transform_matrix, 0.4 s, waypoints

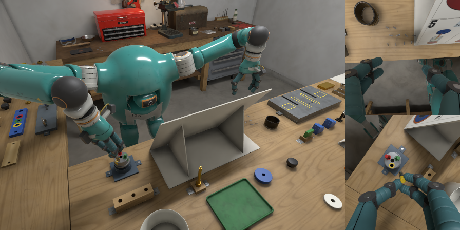R 502 -169 158, -7 19 -98, 68 73 9, 0, tips 0 -9 144, 12 10 148, -12 1 144. L 337 425 159, -1 -1 -100, 0 -100 1, 74, tips 0 46 145, 12 -45 146, -12 -45 146. Base. Camera 930 -119 603, -74 25 -62, 33 94 -1
right matrix: -0.732 0.678 -0.073 0.502 0.656 0.729 0.194 -0.169 0.184 0.094 -0.978 0.158; gripper: 0.000; thumb: 0.000 -0.009 0.144; index: 0.012 0.010 0.148; middle: -0.012 0.001 0.144
left matrix: 1.000 0.001 -0.008 0.337 0.001 -1.000 -0.009 0.425 -0.008 0.009 -1.000 0.159; gripper: 0.074; thumb: 0.000 0.046 0.145; index: 0.012 -0.045 0.146; middle: -0.012 -0.045 0.146
base: 0.000 0.000 0.000

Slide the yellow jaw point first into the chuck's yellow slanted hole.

right matrix: -0.665 0.741 -0.092 0.476 0.706 0.664 0.248 -0.185 0.245 0.100 -0.964 0.144; thumb: 0.000 -0.001 0.141; index: 0.012 -0.002 0.142; middle: -0.012 -0.001 0.143
left matrix: 1.000 0.000 0.000 0.338 0.000 -1.000 -0.001 0.425 0.000 0.001 -1.000 0.159; index: 0.012 -0.045 0.147; middle: -0.012 -0.045 0.147
